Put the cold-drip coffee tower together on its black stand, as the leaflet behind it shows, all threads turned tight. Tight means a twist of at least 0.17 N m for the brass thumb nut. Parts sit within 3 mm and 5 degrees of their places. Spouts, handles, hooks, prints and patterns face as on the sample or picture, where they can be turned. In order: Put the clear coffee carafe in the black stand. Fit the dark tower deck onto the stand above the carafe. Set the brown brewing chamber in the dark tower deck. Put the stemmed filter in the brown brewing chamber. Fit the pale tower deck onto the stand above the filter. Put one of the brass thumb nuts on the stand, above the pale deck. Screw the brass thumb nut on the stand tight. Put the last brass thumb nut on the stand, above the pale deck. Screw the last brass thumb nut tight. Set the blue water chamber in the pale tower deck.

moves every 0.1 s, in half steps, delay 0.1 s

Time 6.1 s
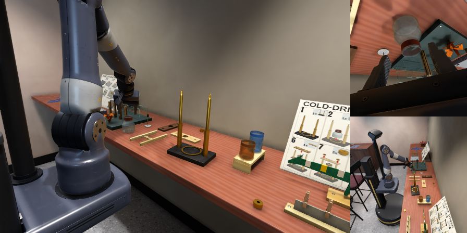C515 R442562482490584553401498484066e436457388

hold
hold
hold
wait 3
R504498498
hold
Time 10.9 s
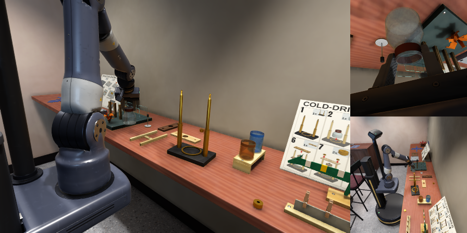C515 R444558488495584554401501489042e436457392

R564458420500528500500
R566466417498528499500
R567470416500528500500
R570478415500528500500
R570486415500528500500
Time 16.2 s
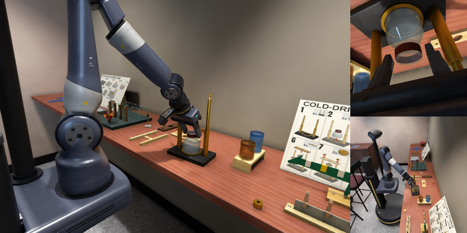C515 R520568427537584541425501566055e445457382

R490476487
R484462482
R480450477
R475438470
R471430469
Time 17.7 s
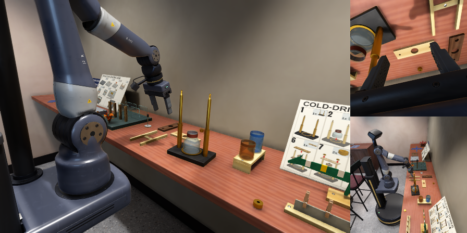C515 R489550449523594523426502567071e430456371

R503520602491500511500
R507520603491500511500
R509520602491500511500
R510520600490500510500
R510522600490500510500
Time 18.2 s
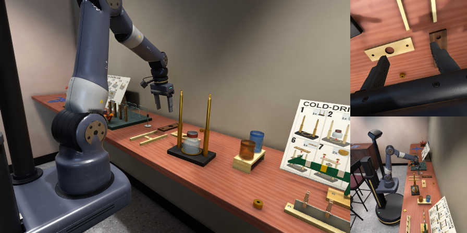C515 R490556477514598514426501567071e445459399

R509524597491500511500
R509528597491500511500
R510534593490500510500
R510544574490500510500
R507552552494500508500
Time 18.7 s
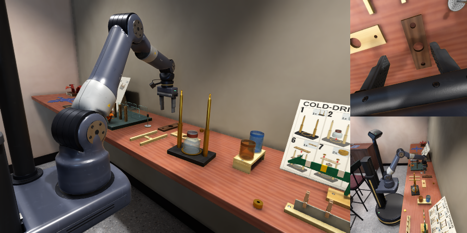C515 R493564503504600503426501567071e456474427

R504546527
R501530508500500500500
R500512500
R500504497
R500498497502500501500
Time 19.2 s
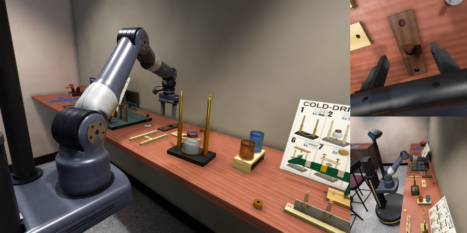C515 R493574508501600500426501567071e460483437

hold
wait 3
R500498497
R501496496
hold
R500498497
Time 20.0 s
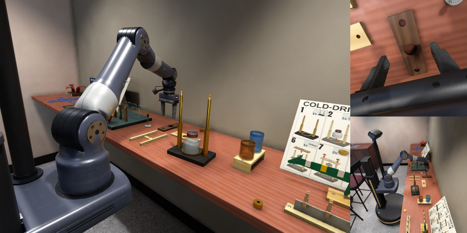C515 R493573508501600501426500567071e460483436

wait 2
R504510501500500500492
R506524505
R509538507
R509548507
R508550503
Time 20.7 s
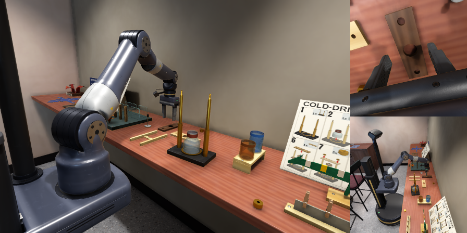C515 R495578509501600500426500567063e462486439

R503544500
R500532497
R500522497
R498510499
hold
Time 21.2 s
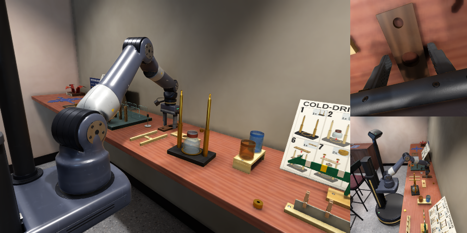C515 R496589510501600500426500567063e464490442

hold
R500496497500500500476
hold
hold
hold
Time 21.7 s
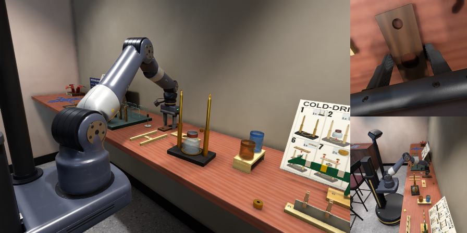C515 R495590510501600500426500567052e463490442

hold
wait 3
R501486498
R500470497
R500452497500502500500
R501438493500506500500
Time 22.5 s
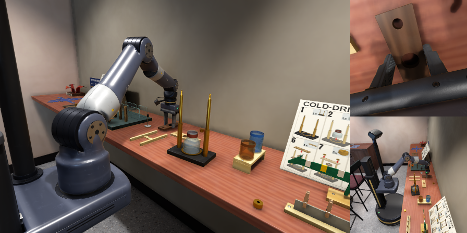C515 R495587510501600500426500567049e463489442

R503424477500516500500
R507414457500526500500
R507412439500534500500
R511418429500538500500
R511420425500540500500
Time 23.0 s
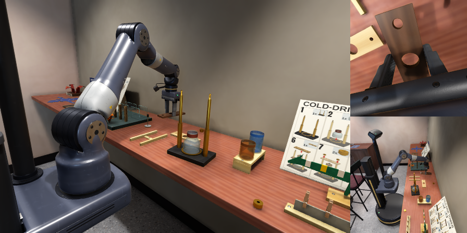C515 R496567502501600500440500580049e460478431

R511420422500540500500
R511422422499540502500
R511422422499540502500
R513424423498538499500
R511424422498538499500
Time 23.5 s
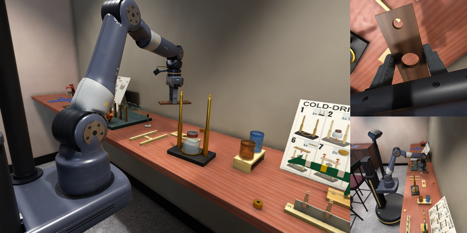C515 R499546482500600500473500596049e455466412

R511428419500538500500
R512430418500538500500
R512434415499538502500
R511438412499540502500
R508450407500542500500
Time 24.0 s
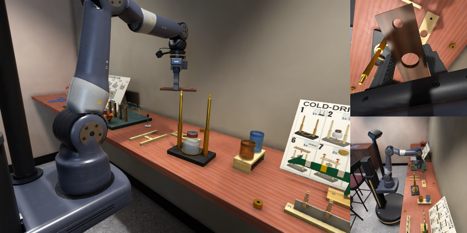C515 R502526459501600500510500600049e448459394

R506460400498542499500
R505478394498542499500
R505492394500540500500
R503504400500532500500
R501508412497524500500
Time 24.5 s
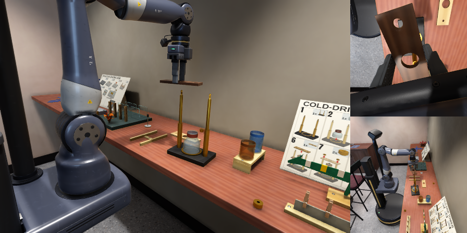C515 R504518432501600501547499588049e437456380

R503508436497514500500
R502506458500506500500
R502504481500502500500
hold
hold
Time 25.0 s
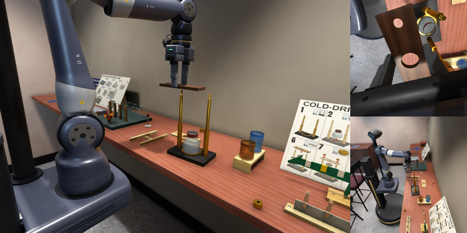C515 R504520417500600500558500581049e431456375

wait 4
R500500500
hold
R500500500
hold
hold
R509500507
R519502515
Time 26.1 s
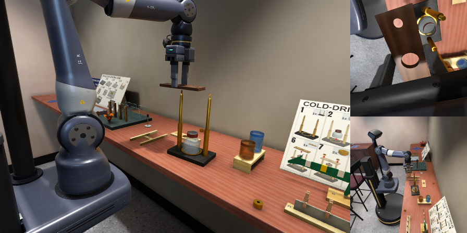C515 R504520417500600500558500582049e431456375

R531502525
R539502531
R541504535
R539504534
R531506525501502498500
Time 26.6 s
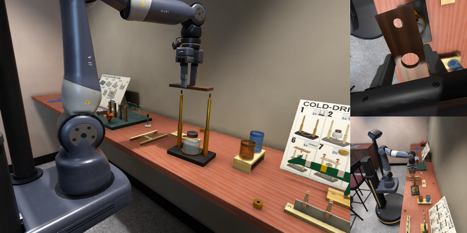C515 R514521425500600500558500581049e440456381

R522510517
R511516509
R503520502
R500524497
R500522497
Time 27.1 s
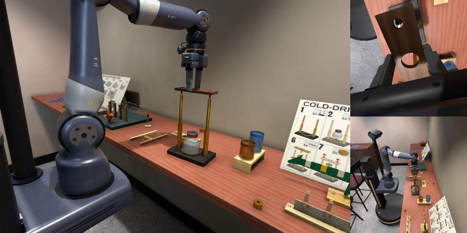C515 R518525429501600500559500581049e446457384

R498518499
R500514500
R500510500
R500508497
R498506499
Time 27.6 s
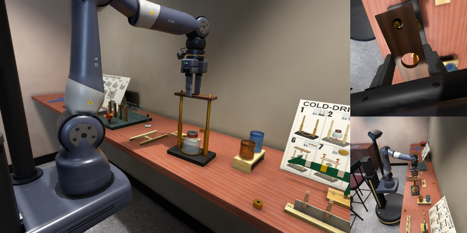C515 R518529429501600500559500581049e446457385

R500506500
hold
hold
hold
R500510497
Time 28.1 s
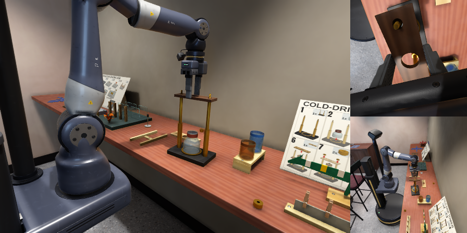C515 R518531429501600500559499581049e446457385

R500522497
R498536499
R500544500
R500548500
R500548500
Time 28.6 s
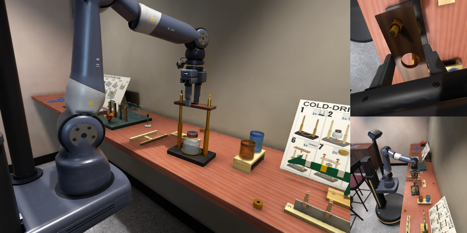C515 R518539428501600500559500581049e448458386

R498548499
R498548499
R500548497
R501546498
R500534500
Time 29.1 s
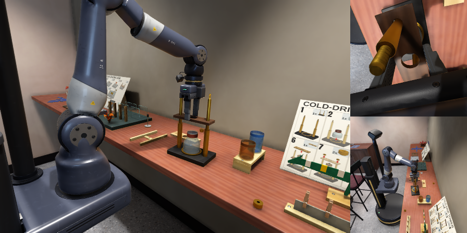C515 R518553428501600500559499581049e451458388

R498520499
R498514499
R500512500
R500506500
hold
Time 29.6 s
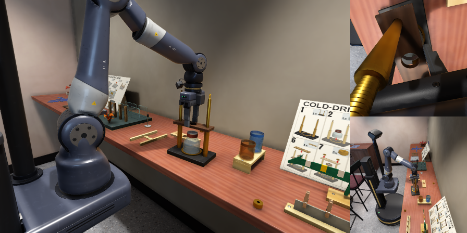C515 R518558429501600500559500581049e454459389

hold
R500502497500500500512
hold
R500500500
hold
hold
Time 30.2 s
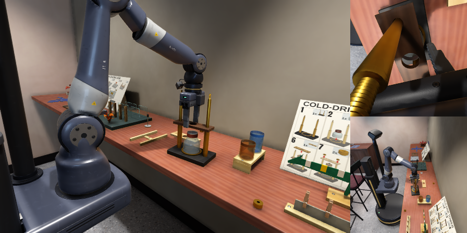C515 R518558428501600500559500581061e454459390

hold
R500486497
R498470496
R493448489
R488430483
R483414473498498499500
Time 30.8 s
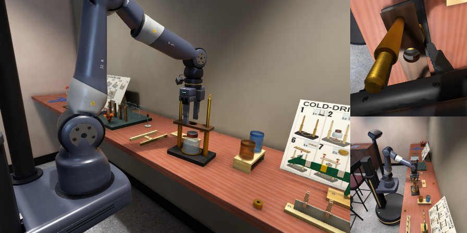C515 R517552427501600500559500581061e451458387

R483410463497492498500
R495426442493478489500
R510452423488464480511
R530482411487454474500
R550508409490450471500
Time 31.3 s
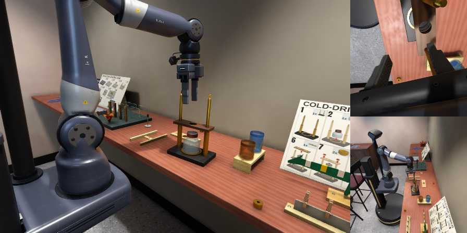C515 R515532415510599496545499589066e436456378

R571526421491448470500
R586538446492452468500
R596550472497454469500
R597556493500456472500
R594564511501458473500
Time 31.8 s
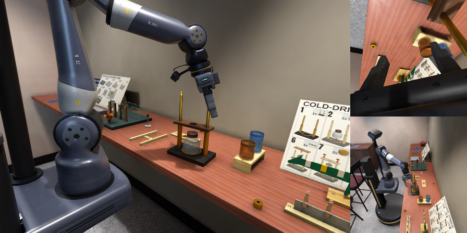C515 R534539397538593500501500600072e435456378

R588568524503462474500
R574572526505468478500
R557570522505476484500
R536556516503486490500
R519538508
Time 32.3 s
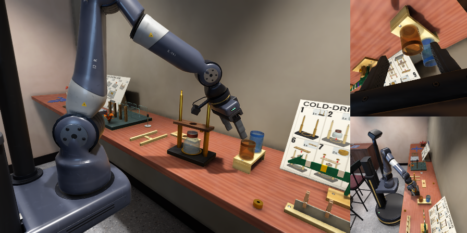C515 R555557402553583517468501595072e457459381

R508518503
R502504501501500498500
hold
hold
R510506503500500500492
